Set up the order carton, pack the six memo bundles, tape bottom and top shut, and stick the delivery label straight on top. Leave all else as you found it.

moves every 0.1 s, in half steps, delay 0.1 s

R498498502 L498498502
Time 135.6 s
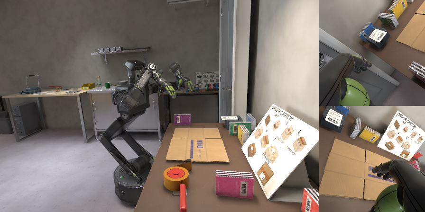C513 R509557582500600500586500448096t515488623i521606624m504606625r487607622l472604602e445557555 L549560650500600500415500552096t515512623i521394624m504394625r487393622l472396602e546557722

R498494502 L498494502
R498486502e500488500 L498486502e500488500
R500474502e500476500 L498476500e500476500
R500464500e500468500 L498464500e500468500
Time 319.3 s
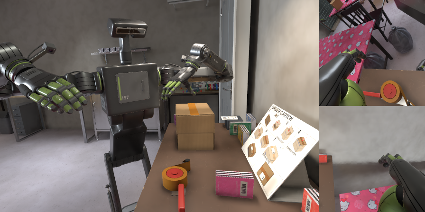C513 R452521361545588513569475432096t516464606i521629607m504630608r487630604l470624584e355508417 L522537459500600500588500547096t515533610i521374610m504373611r487373608l470378587e589517518

L500498502 B464510564
B461510570
B458511575
B457511577
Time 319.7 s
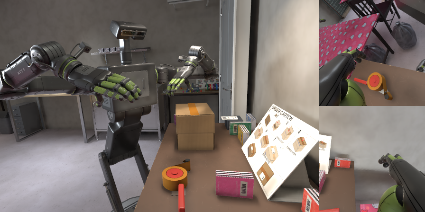C513 R474521377542588521580475445096t516464606i521629607m504630608r487630604l470624584e370508414 L526537485500600500579500562096t515533610i521374610m504373611r487373608l470378587e580517559

B456511579
B455511580
B455511580
B456511578
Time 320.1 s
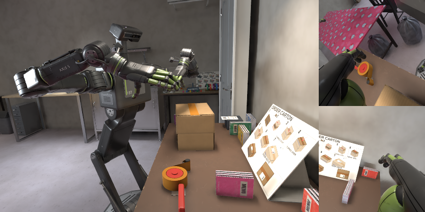C513 R501521408535588532592475468096t516464606i521629607m504630608r487630604l470624584e389508415 L522537527500600500559500581096t515533610i521374610m504373611r487373608l470378587e558517606

B457511577
B459511574
B462510569
B465509564
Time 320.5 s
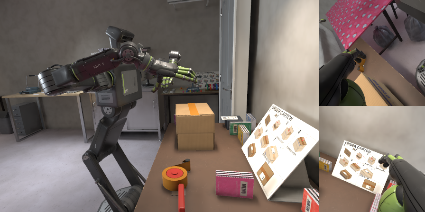C513 R517521439527588539596475490096t516464606i521629607m504630608r487630604l470624584e407507421 L510537560500600500539500592096t515533610i521374610m504373611r487373608l470378587e527518646

B468508557
B472508549
B477507542
B481506534
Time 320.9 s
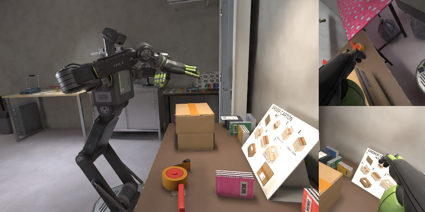C513 R524521464520588543597475506096t516464606i521629607m504630608r487630604l470624584e419507428 L497537581500600500523500597096t515533610i521374610m504373611r487373608l470378587e497518670

B486504525
B491503516
B497501507
hold
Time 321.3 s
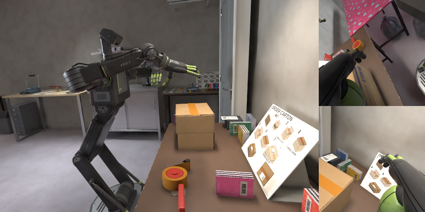C513 R525521474517588544596475513096t516464606i521629607m504630608r487630604l470624584e424507431 L490537589500600500517500599096t515533610i521374610m504373611r487373608l470378587e482518680

hold
hold
hold
hold
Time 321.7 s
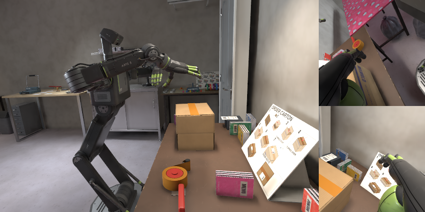C513 R526521473517588544596475513096t516464606i521629607m504630608r487630604l470624584e425507431 L491537589499600500516500599096t515533610i521374610m504373611r487373608l470378587e482518680

Lt503498502i500499500
Lt530479509i501495497m500496500r500499500
Lt557448504i503490494m500491500r499494498l499500500
Lt563416486i505487490m501479494r497489495l495499499
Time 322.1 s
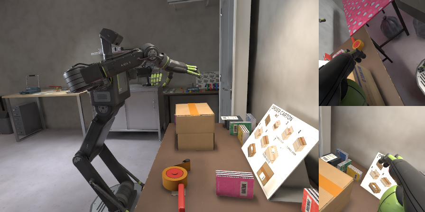C513 R526521474517588544596475513096t516464606i521629607m504630608r487630604l470624584e424507431 L491537589500600500516500599096t531524616i522371609m504371611r487372608l470378587e482517680

Lt534400465m501481494r496485491l492501500
Lt493410459i503493493m501485492r496491494l492499498
Lt474442472i501496496l495500499
Lm500497497r499498498l497499498
